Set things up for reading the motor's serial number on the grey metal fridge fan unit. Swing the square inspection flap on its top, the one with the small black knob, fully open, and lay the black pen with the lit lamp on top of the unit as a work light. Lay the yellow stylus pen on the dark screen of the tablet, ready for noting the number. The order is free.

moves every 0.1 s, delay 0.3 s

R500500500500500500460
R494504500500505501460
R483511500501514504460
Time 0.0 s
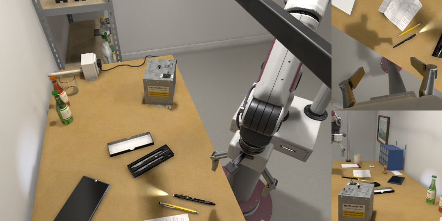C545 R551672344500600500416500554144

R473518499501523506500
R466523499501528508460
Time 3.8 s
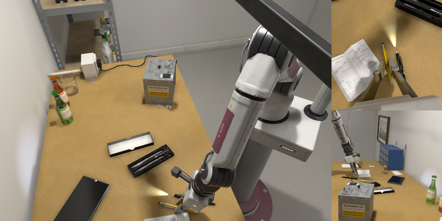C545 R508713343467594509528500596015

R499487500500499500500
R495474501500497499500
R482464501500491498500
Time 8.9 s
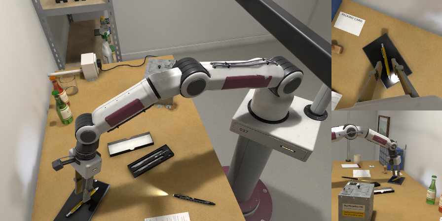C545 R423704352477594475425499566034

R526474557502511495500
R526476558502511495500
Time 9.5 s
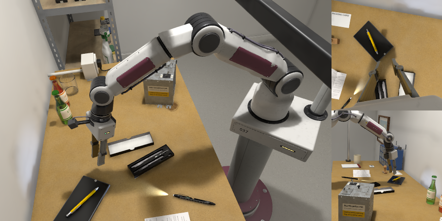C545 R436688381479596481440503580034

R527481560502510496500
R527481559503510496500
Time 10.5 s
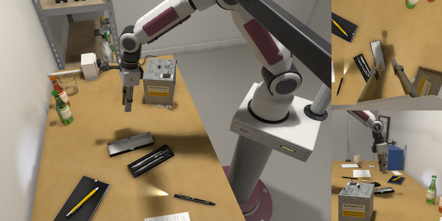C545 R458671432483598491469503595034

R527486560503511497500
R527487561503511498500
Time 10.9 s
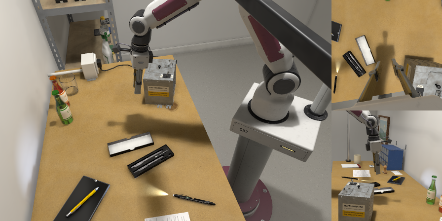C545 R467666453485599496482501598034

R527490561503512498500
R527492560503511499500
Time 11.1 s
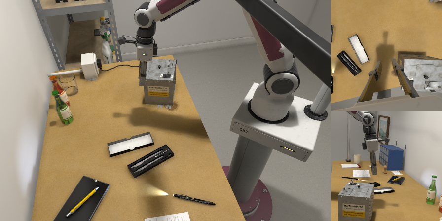C545 R472664463486599498488500599034

R526494558503511499500
R523498550502509499500
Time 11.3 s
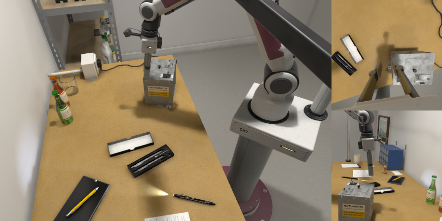C545 R476662474487599500495499600034

R518500541502508498500
R512501526
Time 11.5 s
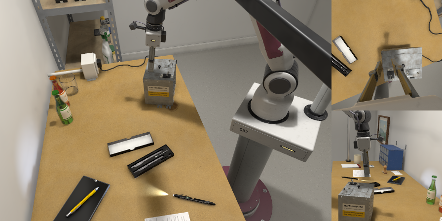C545 R481661484487599503502498600034

hold
hold
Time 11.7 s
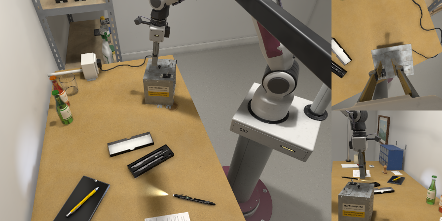C545 R485660493488599504507497600034

hold
hold
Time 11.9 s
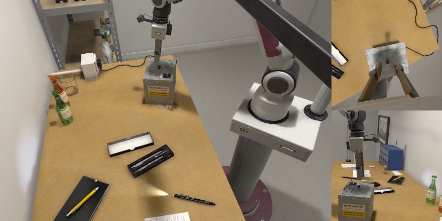C545 R487660497489599505510496599034

R499510499499501499500
R499520499498502497500
R499526498498502496500
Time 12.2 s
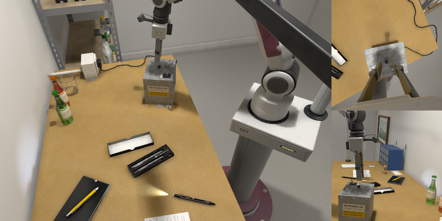C545 R487661498490599505510496599034

R499524499498501496500
R500520499498500497500
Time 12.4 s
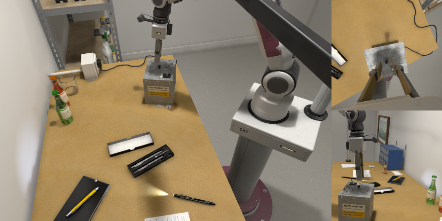C545 R487661497490599506510495599034

R500516500498500497500
hold
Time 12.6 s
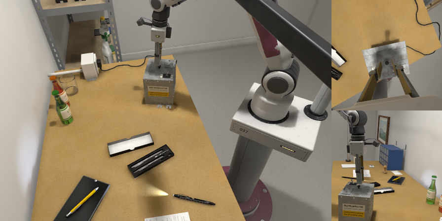C545 R487666497492600504512497599034

hold
hold
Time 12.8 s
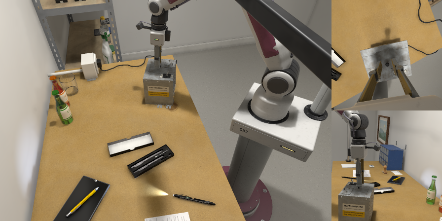C545 R487669497494600503512498599034

hold
R500501500500500500476
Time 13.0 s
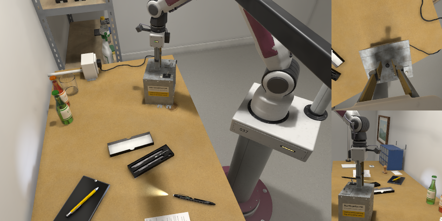C545 R487672497496600502512499599034

hold
hold
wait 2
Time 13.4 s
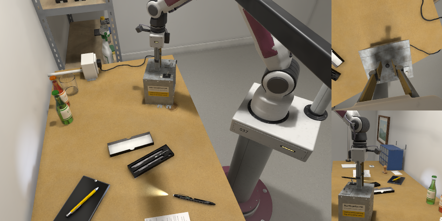C545 R487672497496600502512499599034

hold
hold
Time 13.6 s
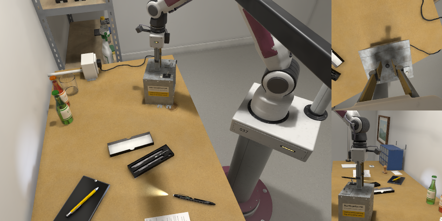C545 R487672497496600502512499599033

hold
R499497499500500501500
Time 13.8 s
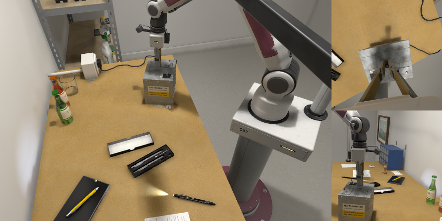C545 R487672497496600502512499599013

R498493499501500501500
R496488500501500502500
R493485500502500503500
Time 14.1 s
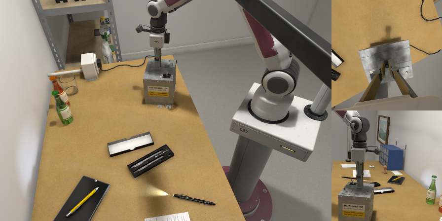C545 R487672497496600502512499599013

R489483501502500504500
R484482501502500505500
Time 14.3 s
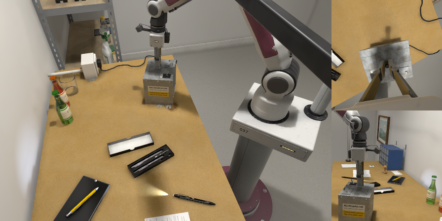C545 R486671497495600503512498599013

R480484502502500505500
R477488502502500505500
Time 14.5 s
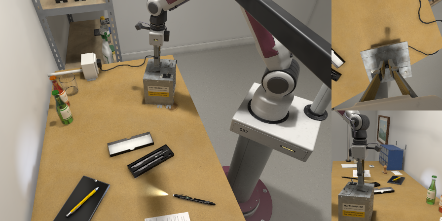C545 R486669497494600503512497599013

R475493502502500504500
R474497503501500504500
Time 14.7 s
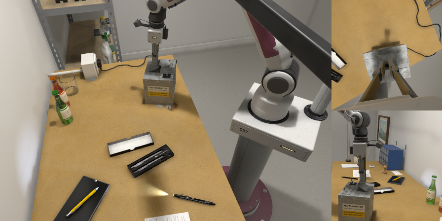C545 R483666497492600505512496599013

R475502503
R478505503500500503500
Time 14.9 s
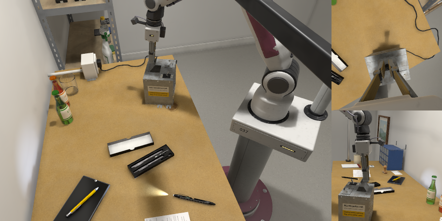C545 R479663498489599506512495599013

R482507502
R486508502
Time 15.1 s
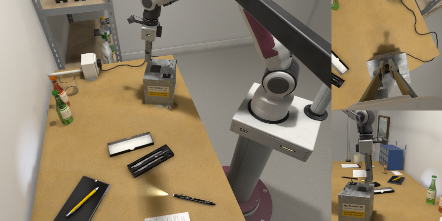C545 R475662498487599507512495599013

R490507501
R493505501
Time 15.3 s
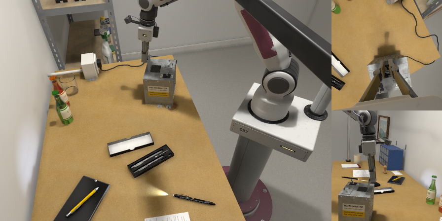C545 R471663499486599507512495599013

hold
hold
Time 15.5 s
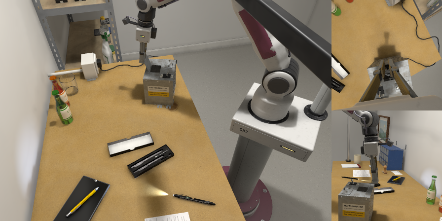C545 R469664499485599507512495599013

hold
R499502500
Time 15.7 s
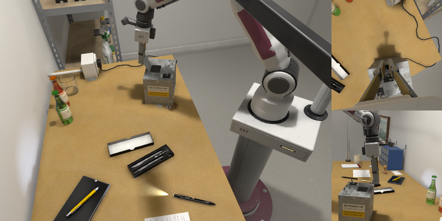C545 R467665499486599507512495599013

hold
hold
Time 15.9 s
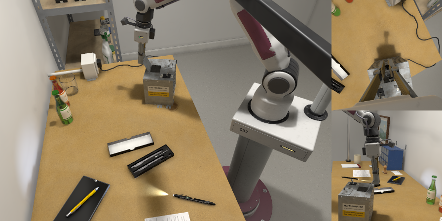C545 R467665499486599507512495599013

R499501500500500501521
hold
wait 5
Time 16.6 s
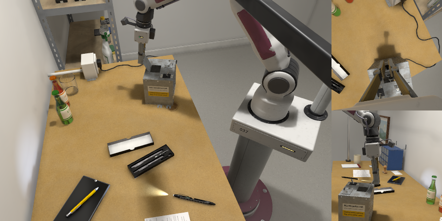C545 R467665499485599507512495599013

hold
hold
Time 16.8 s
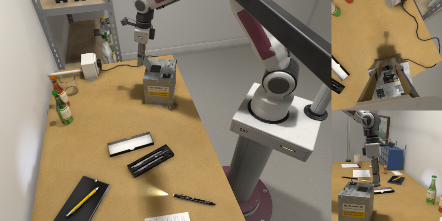C545 R467665499485599507512495599034

R499487501501500502492
R497473499502500504500
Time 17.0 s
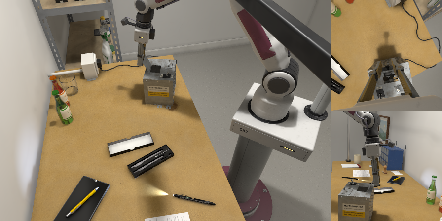C545 R467665499485599507512495599034

R499461489503501506500
R503461475502501505500
R511472458501501502500
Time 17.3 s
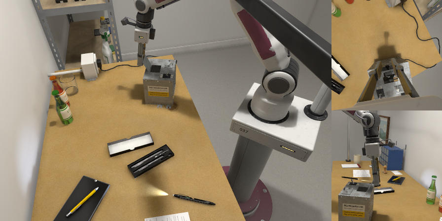C545 R467665499484598507512495599034

R517488445498501499500
R521502438497501496500
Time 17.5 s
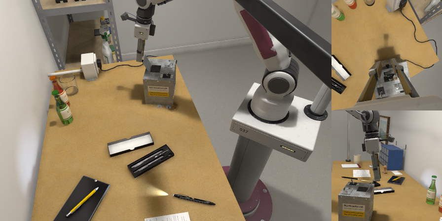C545 R466658498481598509513494599034

R523510436497501494500
R523515436497501493500
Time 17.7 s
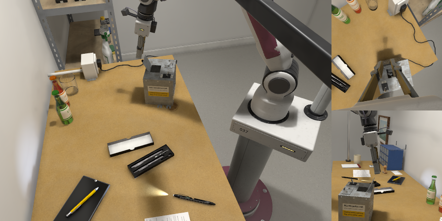C545 R468652492478597510514493599026

R524517436496502493500
R524519437497502494500
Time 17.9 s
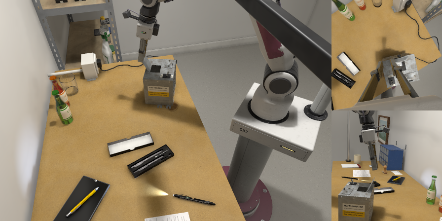C545 R471652482480598509514494599026

R523520437497502496500
R523521438498501497500
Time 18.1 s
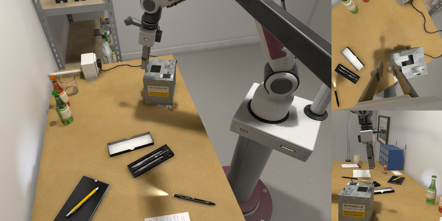C545 R474653474483598508514494599026

R523521438498501498500
R523522438498501498500
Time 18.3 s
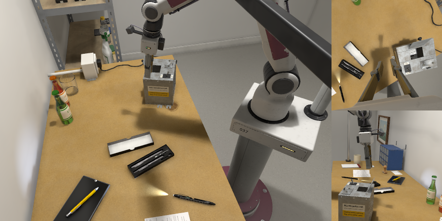C545 R478656463487599507516496599026

R523523439498501498500
R523523439498502498500
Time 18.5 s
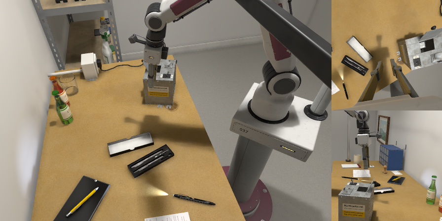C545 R483661449489599506517496599026

R523524439498502498500
R523524439498501498500
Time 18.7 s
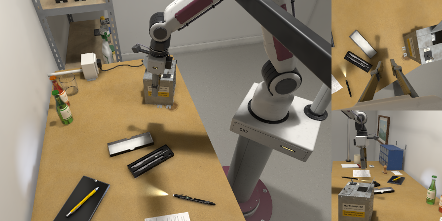C545 R487665439490599505517496598026

R523525440498501498500
R523525440498501498500
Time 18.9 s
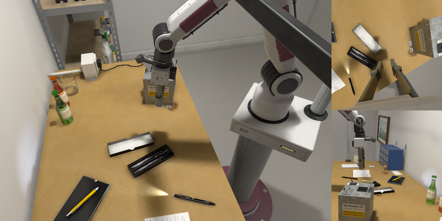C545 R491669428491600505518497598026

R523526440498502498500
R523526439498502498500
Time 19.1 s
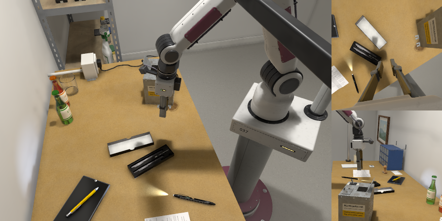C545 R495673418492600504519497598026

R523526439498501498500
R523526440497501498500
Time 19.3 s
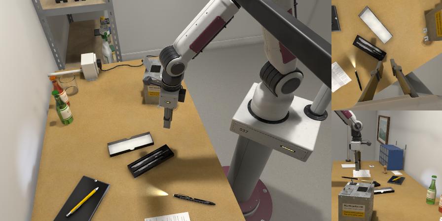C545 R498676410493600504520497598026

R523527440497501498500
R522527440498502498500
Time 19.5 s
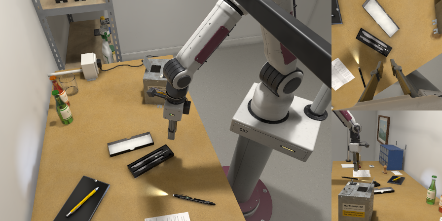C545 R503681397495600504521498598026

R522527439498502498500
R522527440498501498500
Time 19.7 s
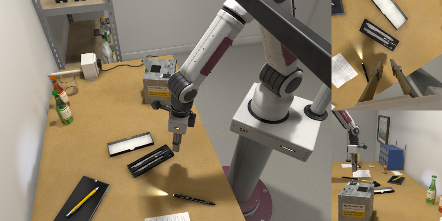C545 R507686387496600503522498598026

R521526443498501498500
R518523450498501498500
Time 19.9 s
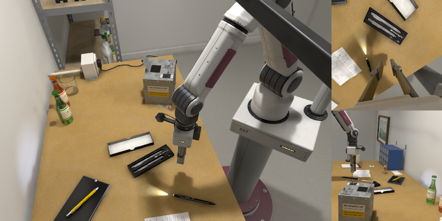C545 R511691377497600502523499597026

R515518460498501498500
R509511474
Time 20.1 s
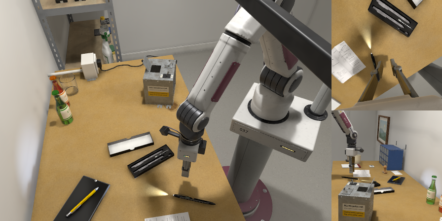C545 R515695366498600502524499597026

hold
hold
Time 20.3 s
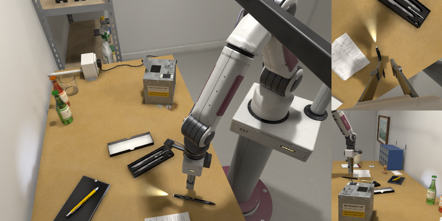C545 R518699357499600501524499597026

hold
hold
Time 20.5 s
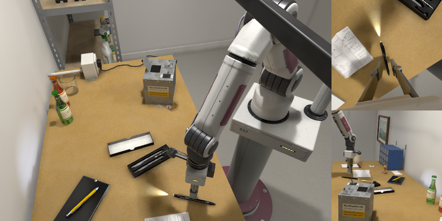C545 R521702352500600501525499597026

R500510500
R500520500
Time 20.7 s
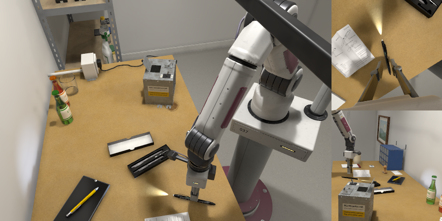C545 R521702351500600500525500597026

R500526500
R500524500
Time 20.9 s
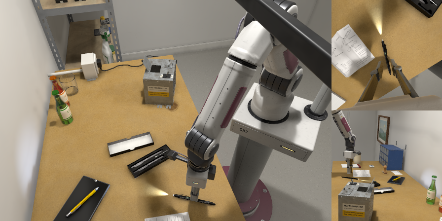C545 R521702351500600500525500597026

R500520500
R500516500
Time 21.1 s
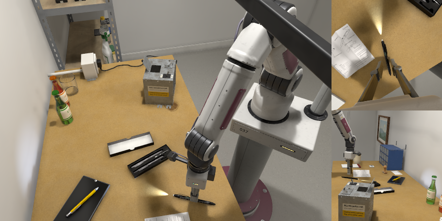C545 R521705350500600500525500597026

R500510500
hold
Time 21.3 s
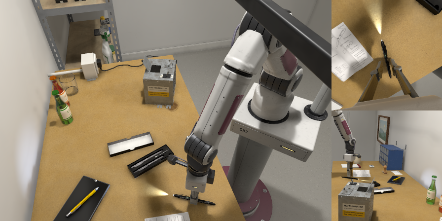C545 R521709350500600500525500597026

hold
hold
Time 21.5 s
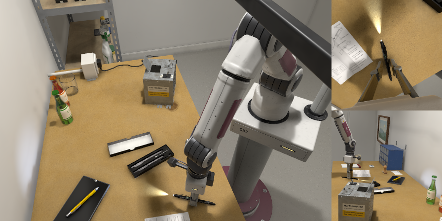C545 R521712351500600500525500597026

R500500500500500500480
hold
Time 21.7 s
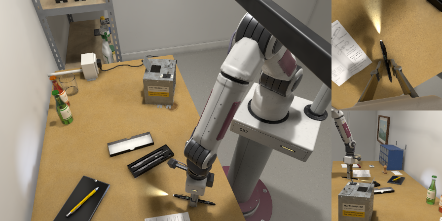C545 R521713351500600500525500597026

hold
hold
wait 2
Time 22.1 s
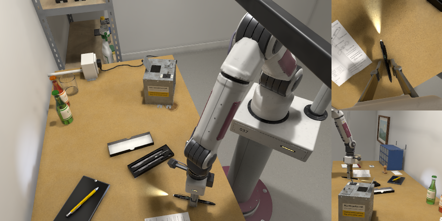C545 R521713351500600500525500597026

hold
hold
